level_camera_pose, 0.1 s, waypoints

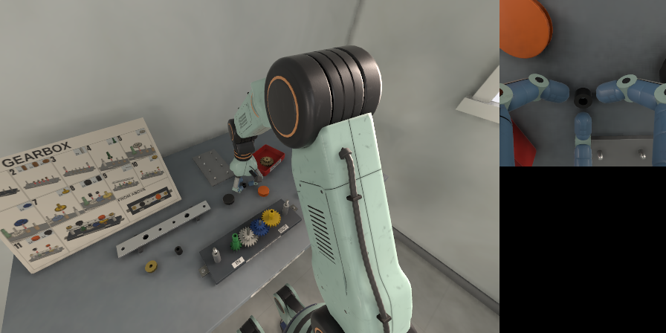R -22 563 480, 0 100 0, -100 0 -5, 30, tips 0 -23 132, 20 12 132, -20 12 132. Base. Camera 569, 0 69 72, 100 0 0
R495641370500600500400500495030t500500500i500500500m500500500 B500500500

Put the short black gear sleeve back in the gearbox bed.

R495641370500600500400500495023t500505500i496498500m504497500
